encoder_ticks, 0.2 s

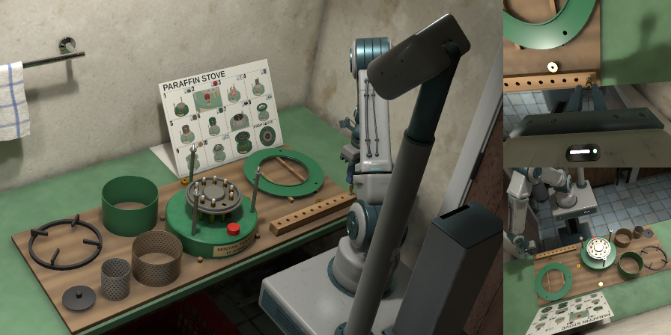R joints 25 38 -21 111 22 35 -62, 414 -314 111, -1 0 -100, 3 -100 0, 18. Torso joints 574. Base. Camera -630 977 1253, 62 -53 -58, -58 -81 12
2332,2481,1808,3315,2303,2448,1338,18,574,0,0,2048

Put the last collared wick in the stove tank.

2344,2499,1819,3314,2310,2427,1329,18,574,0,0,2048
